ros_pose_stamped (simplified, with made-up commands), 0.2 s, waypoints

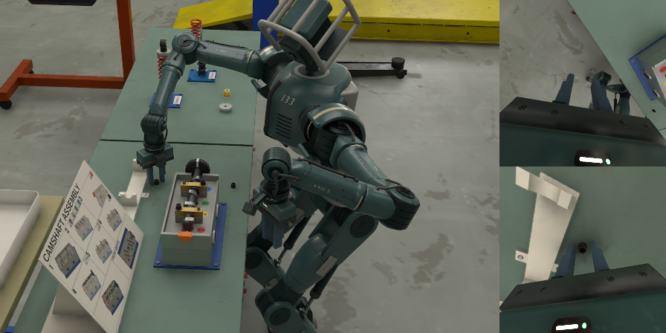R 466 -192 15, 1 0 -100, -95 -31 0, 29. L 298 451 242, 0 0 -100, 30 -96 0, 33. Base. Camera 727 1570 1229, -26 -79 -55, -95 30 2
right_pose: {position: {x: 0.4655, y: -0.1924, z: 0.0155}, orientation: {x: -0.809, y: 0.587, z: -0.003, w: 0.000}}
right_gripper: {position: 0.0291}
left_pose: {position: {x: 0.2979, y: 0.4510, z: 0.2424}, orientation: {x: 0.989, y: 0.149, z: 0.001, w: 0.001}}
left_gripper: {position: 0.0329}
base: {forward: 0.0000, left: 0.0000, turn_left: 0.000}

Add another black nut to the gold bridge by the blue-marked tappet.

right_pose: {position: {x: 0.4656, y: -0.1924, z: 0.0163}, orientation: {x: -0.809, y: 0.587, z: -0.003, w: 0.000}}
right_gripper: {position: 0.0001}
left_pose: {position: {x: 0.2979, y: 0.4511, z: 0.2424}, orientation: {x: 0.989, y: 0.149, z: 0.001, w: 0.002}}
